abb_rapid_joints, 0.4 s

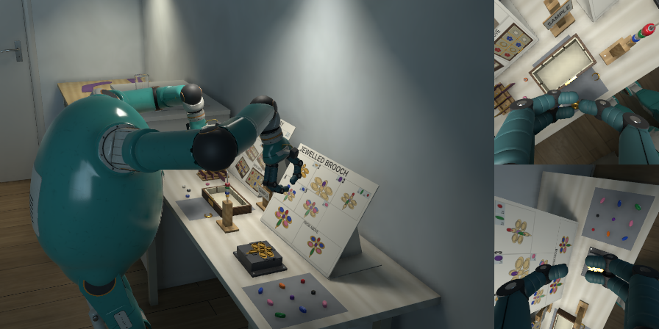R joints 83 95 -60 125 -90 83 34, 420 -336 269, 33 -7 -94, -90 -32 -29, 22, tips 0 -20 130, 12 19 131, -12 19 130. L joints 69 61 -45 135 -98 101 -46, 355 164 197, 19 -4 -98, -63 -77 -9, 2, tips 0 11 129, 12 -6 130, -12 -10 131. Torso joints 483. Base. Camera -249 -1582 846, 38 86 -34, 92 -39 2
T_ROB_R: MoveAbsJ [83.3,94.9,-60.4,124.7,-90.0,82.9,34.0], vmax, fine, tool0;
T_ROB_R: g_MoveTo 21.6;
T_ROB_R: Set_thumb [0.0,-19.8,129.8];
T_ROB_R: Set_index [11.5,19.1,130.5];
T_ROB_R: Set_middle [-11.5,18.7,130.4];
T_ROB_L: MoveAbsJ [69.0,61.2,-45.0,134.9,-97.9,100.8,-46.1], vmax, fine, tool0;
T_ROB_L: g_MoveTo 2.1;
T_ROB_L: Set_thumb [0.0,11.2,129.3];
T_ROB_L: Set_index [11.5,-5.9,129.9];
T_ROB_L: Set_middle [-11.5,-10.0,131.0];
Set_torso [483.4];
Set_base [0.0,0.0,0.0];

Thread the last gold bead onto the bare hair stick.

T_ROB_R: MoveAbsJ [83.2,94.8,-60.5,124.7,-90.1,82.8,34.0], vmax, fine, tool0;
T_ROB_R: g_MoveTo 21.7;
T_ROB_R: Set_thumb [0.0,-19.8,129.9];
T_ROB_R: Set_index [11.5,18.5,130.4];
T_ROB_R: Set_middle [-11.5,18.8,130.3];
T_ROB_L: MoveAbsJ [87.5,48.9,-57.3,115.4,-87.6,99.5,-45.6], vmax, fine, tool0;
T_ROB_L: g_MoveTo 0.3;
T_ROB_L: Set_thumb [0.0,10.0,128.9];
T_ROB_L: Set_index [11.5,-6.7,130.0];
T_ROB_L: Set_middle [-11.5,-7.4,129.6];
